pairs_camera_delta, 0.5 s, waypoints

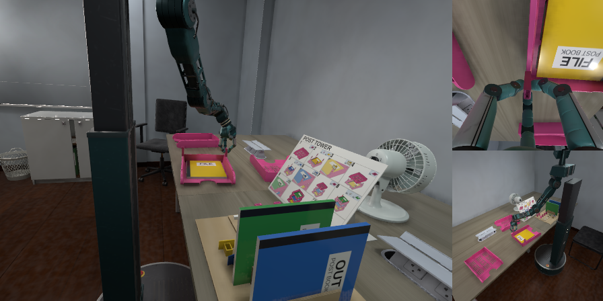R 0 -3 1347, -8 88 47, -95 -21 24, 11, tips 0 -13 153, 11 6 151, -13 7 153. Base. Camera 1211, 7 -96 -27

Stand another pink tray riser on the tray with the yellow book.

rotation rx=+0.0 ry=+0.1 rz=+0.0 grip=+17 thumb thumb_x=+0 thumb_y=-10 thumb_z=-3 index index_x=+7 index_y=+4 index_z=-1 middle middle_x=-8 middle_y=+5 middle_z=+0 | base forward=+0 left=+0 turn_left=+0.0
